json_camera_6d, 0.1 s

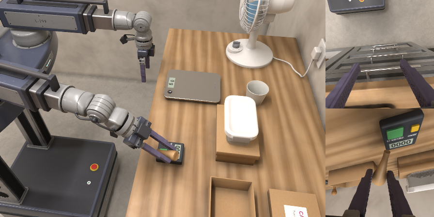R 18 132 825, 75 55 36, 39 -81 44, 28. L -73 -153 1202, 0 67 74, 14 -73 67, 80. Camera 1690, 0 -67 -74
{"right": {"position": [0.018, 0.132, 0.825], "rotation": [-0.534, 0.192, 0.823, 0.387, -0.810, 0.441], "gripper": 0.028}, "left": {"position": [-0.073, -0.153, 1.202], "rotation": [-0.990, -0.103, 0.097, 0.142, -0.731, 0.667], "gripper": 0.080}}

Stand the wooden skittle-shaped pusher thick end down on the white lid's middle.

{"right": {"position": [0.028, 0.116, 0.818], "rotation": [-0.413, 0.102, 0.905, 0.430, -0.854, 0.293], "gripper": 0.026}, "left": {"position": [-0.073, -0.153, 1.202], "rotation": [-0.990, -0.103, 0.098, 0.142, -0.731, 0.667], "gripper": 0.080}}
